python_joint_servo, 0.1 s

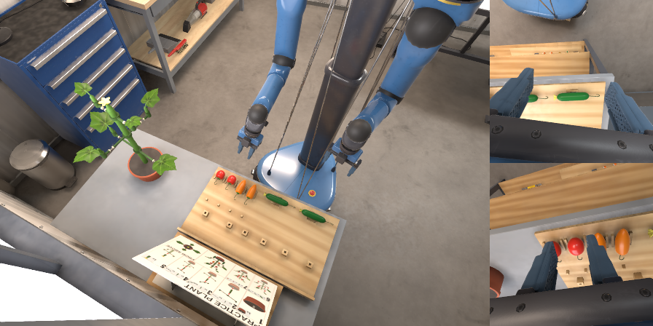R joints -18 -10 107 -8 -82 8, 420 -134 136, 29 -6 -95, -16 98 -11, 40. L joints 0 -24 136 0 -112 0, 271 219 225, 1 0 -100, 0 100 0, 94. Torso joints 825. Base. Camera 889 284 1158, -36 -33 -87, -65 76 -2
right.servo_j([-0.317, -0.174, 1.866, -0.143, -1.430, 0.143])
right.gripper.move(0.040)
left.servo_j([-0.002, -0.421, 2.377, -0.003, -1.953, 0.001])
left.gripper.move(0.094)
torso.move(0.825)
base.move(0.000, 0.000, 0.000)

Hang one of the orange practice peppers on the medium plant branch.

right.servo_j([-0.305, -0.167, 1.855, -0.137, -1.428, 0.132])
left.servo_j([-0.017, -0.410, 2.368, -0.005, -1.959, 0.015])
base.move(0.023, -0.024, 0.080)
